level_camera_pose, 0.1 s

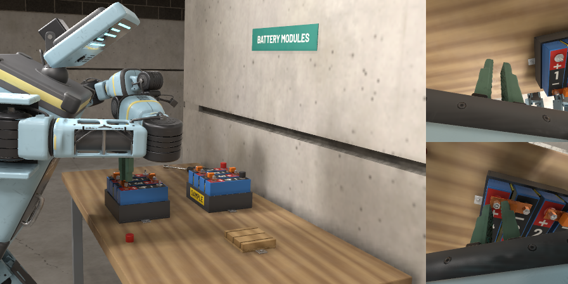R -250 360 1414, 0 100 0, -78 -1 63, 14. L -221 298 1731, -1 100 0, -2 0 -100, 13. Base. Camera 495, 0 17 98, 100 -3 0
R438590603500600500422499563014 L445574683499600500498500400013 B500500500

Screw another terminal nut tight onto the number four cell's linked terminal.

R438590603500600501402500518014
